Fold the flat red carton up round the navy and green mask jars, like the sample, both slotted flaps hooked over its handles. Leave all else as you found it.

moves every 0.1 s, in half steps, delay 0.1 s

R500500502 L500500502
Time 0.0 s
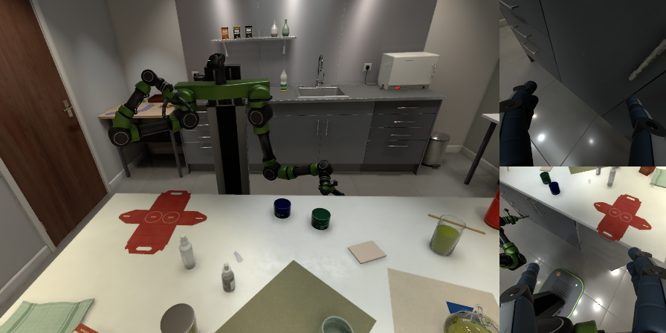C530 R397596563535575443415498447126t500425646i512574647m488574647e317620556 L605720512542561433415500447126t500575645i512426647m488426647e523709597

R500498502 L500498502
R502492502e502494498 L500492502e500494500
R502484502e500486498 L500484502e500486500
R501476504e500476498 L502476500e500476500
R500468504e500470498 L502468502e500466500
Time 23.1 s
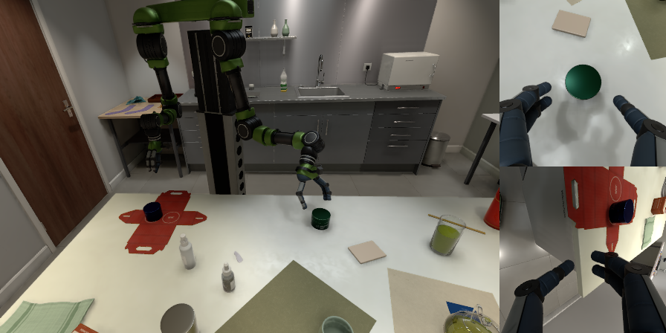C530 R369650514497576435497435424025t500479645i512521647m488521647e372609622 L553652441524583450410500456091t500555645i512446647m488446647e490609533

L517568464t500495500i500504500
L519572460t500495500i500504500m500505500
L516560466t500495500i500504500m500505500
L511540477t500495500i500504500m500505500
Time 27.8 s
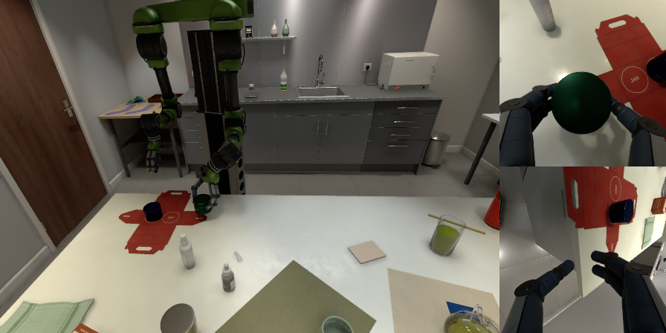C530 R369650514497576435497435424025t500479645i512521647m488521647e372609622 L433653448468583455419501558061t500538645i512461646m488459647e471612548

L339504518500544502500
L363536515500544502500
L396570511500540502500
L436576508500530502500
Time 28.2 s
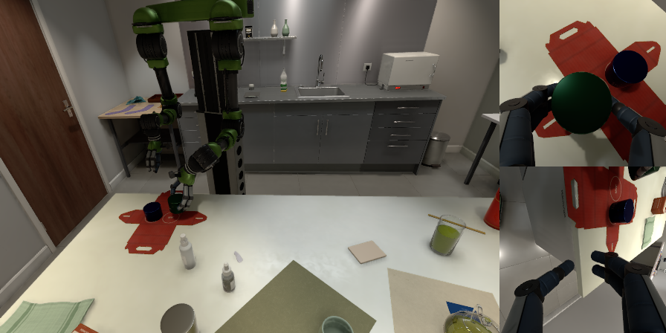C530 R369650514497576435496435424025t500479645i512521647m488521647e372609622 L408656451458583464435501576061t500538645i512461646m488459647e468611539

L469558504
L490532503
hold
hold
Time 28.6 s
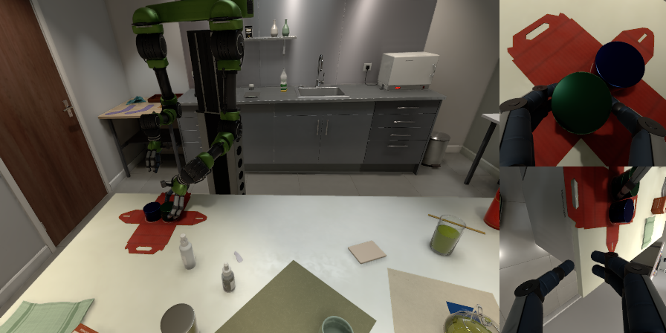C530 R369650514497576435497435424025t500479645i512521647m488521647e372609622 L402665451454583468443500582061t500538645i512461646m488459647e466611536

hold
hold
hold
hold
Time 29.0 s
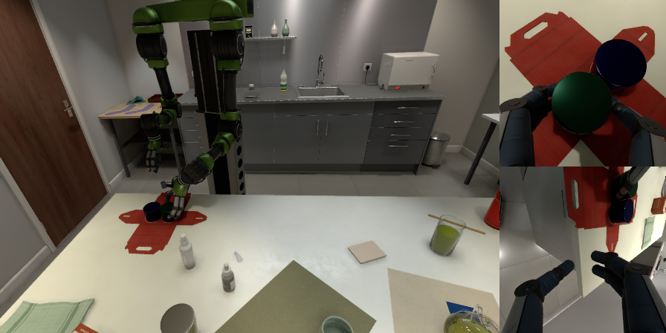C530 R369650514497576435497435424025t500479645i512521647m488521647e372609622 L402666451454583468443500582061t500538645i512461647m488459647e466611536

L502498500
L504500500
hold
hold
hold
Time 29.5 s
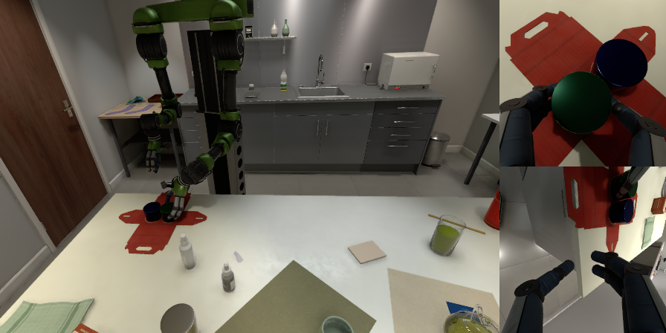C530 R369650514497576435496435424025t500479645i512521647m488521647e372609622 L402666451454583468443500582061t500538645i512461647m488459646e466611536

Lt500482497i500514498m500515498
Lt500489500i500511500m500512500
Lt500502504i500497503m500498503
Lt500522504i500478503m500480503
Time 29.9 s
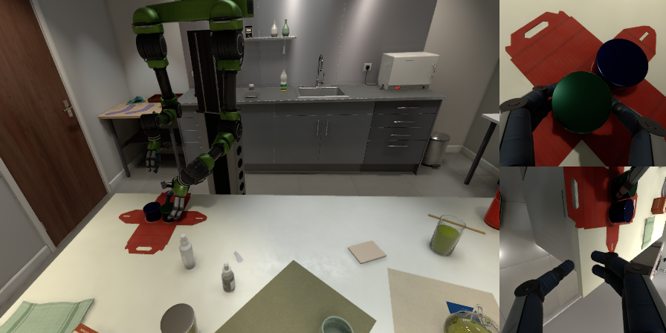C530 R369650514497576435496435424025t500479645i512521647m488521647e372609622 L403666451454583468443500582063t500540646i512460648m488459647e466611536

Lt500533500i500471500m500473500
Lt500529497i500472497m500472497
Lt500516497
Lt500507498i500492498
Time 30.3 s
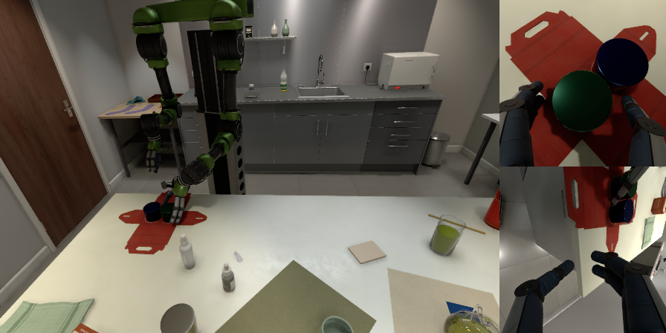C530 R369650514497576435497435424025t500479645i512521647m488521647e372609622 L403666451454583468443500582126t500573646i512428647m488427647e466611536

hold
L503492504t500497500i500504500m500504500
R508502499 L520464517t500489500i500512500m500512500
R517504496 L535432525496502500500t500489500m500512500
